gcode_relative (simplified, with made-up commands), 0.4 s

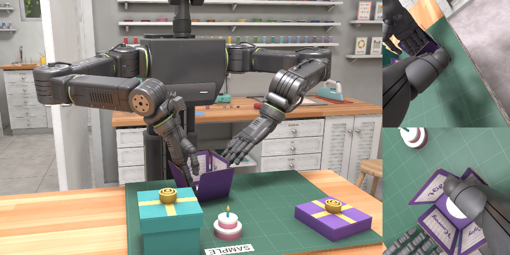R 550 -99 990, 2 93 -37, 28 -36 -89, 34, tips 46 77 57, 22 121 81, 7 126 88, -14 122 82, -32 103 72. L 520 30 963, -6 12 -99, -1 99 12, 36, tips 46 -77 57, 22 -121 81, 3 -129 86, -15 -122 82, -32 -103 72. Base. Camera 1265 -398 1271, -91 32 -25, 34 94 0

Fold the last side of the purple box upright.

T1 G91 G1 X1.0 Y-2.7 Z-0.2 A0.0 B0.0 C0.0 S38.6
T1 M100 (thumb) 1.0 0.1 0.0
T1 M100 (middle) -9.3 5.8 -10.3
T2 G91 G1 X3.7 Y-30.2 Z-25.5 A-3.7 B-0.6 C-0.1 S35.7
